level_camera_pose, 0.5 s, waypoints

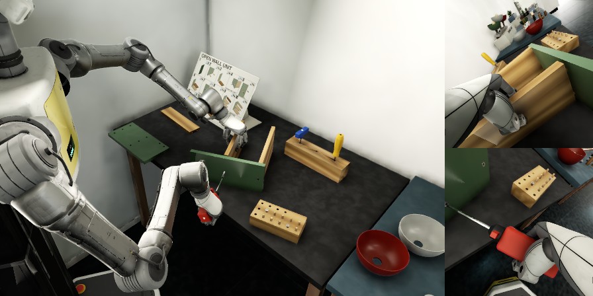R -61 964 851, -36 90 26, 85 43 -29, 0, tips 17 40 129, 24 57 131, 6 49 130, -11 57 130. L 60 893 1163, 5 100 0, -94 5 33, 10, tips 15 -31 134, 25 -57 135, 6 -57 135, -11 -57 132. Base. Camera 1736, 0 61 79, 100 0 0
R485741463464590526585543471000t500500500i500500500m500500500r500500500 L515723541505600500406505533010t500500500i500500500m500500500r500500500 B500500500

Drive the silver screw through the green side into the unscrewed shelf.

R485740464464590524586543471000t502523492i498487495m499499500r499499500 L514726539504600499406504534000t504463484i495521490m499511494r500505498
